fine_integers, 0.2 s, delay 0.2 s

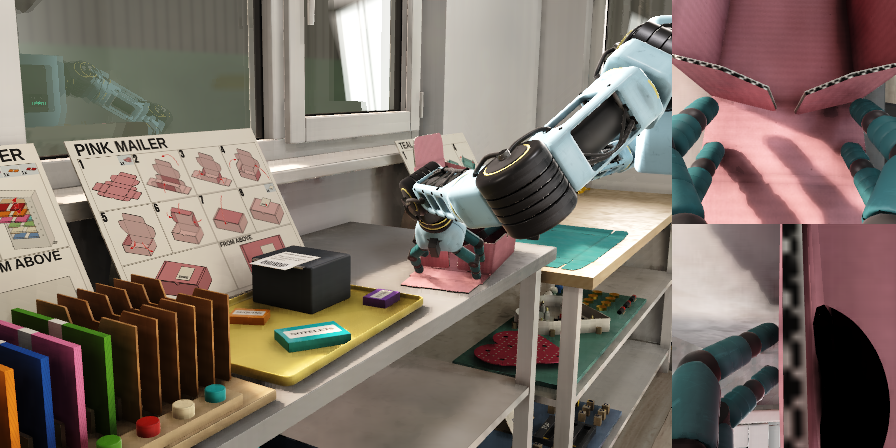R 487 -142 35, 78 15 -60, -19 98 -1, 15, tips 18 -10 131, 19 21 130, -19 13 130, -19 -11 131. L 417 101 29, 12 -69 -71, -98 -18 0, 89, tips 18 53 131, 19 -53 131, -19 -54 131, -19 52 131. Base. Camera -120 1267 344, 55 -81 -19, -83 -56 0
48704,-14244,3451,-2202,22097,1005,1458,1801,-1010,13061,1857,2067,13017,-1857,1315,12977,-1857,-1085,13105,41704,10092,2859,19381,-16172,7953,8934,1835,5278,13113,1857,-5275,13127,-1857,-5394,13095,-1857,5249,13144,0,0,0

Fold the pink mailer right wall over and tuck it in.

48874,-14271,3041,-1907,21848,1075,1758,1801,-1220,13068,1857,2267,13017,-1857,1513,12976,-1857,-1305,13104,41797,9986,2335,19433,-16144,7992,8974,1835,5352,13146,1857,-5361,13151,-1857,-5092,13195,-1857,4935,13274,-5,9,2
